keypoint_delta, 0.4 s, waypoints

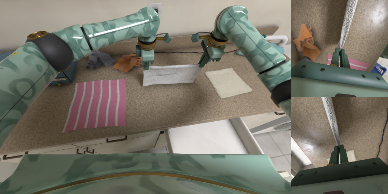R 278 400 442, -1 99 11, -7 -11 99, 6. L 5 399 425, -1 99 10, 6 10 -99, 6. Base. Head 0 58. Camera 1462, 0 85 53, 100 0 0

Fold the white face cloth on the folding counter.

R502521472500498519500497509 L501520472500500520500498510 B500500500
